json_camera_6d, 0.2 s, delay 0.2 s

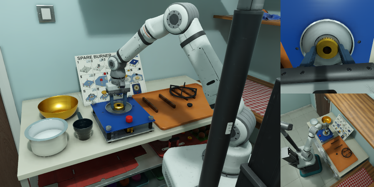R -111 57 1044, -2 91 42, -91 15 -38, 55. Base. Camera 585, 3 -91 -42
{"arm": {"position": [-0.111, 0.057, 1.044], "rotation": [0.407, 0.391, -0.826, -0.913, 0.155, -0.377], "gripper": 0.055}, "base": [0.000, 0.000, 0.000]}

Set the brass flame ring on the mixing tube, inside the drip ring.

{"arm": {"position": [-0.111, 0.059, 1.044], "rotation": [0.407, 0.390, -0.826, -0.913, 0.155, -0.376], "gripper": 0.070}, "base": [0.000, 0.000, 0.000]}
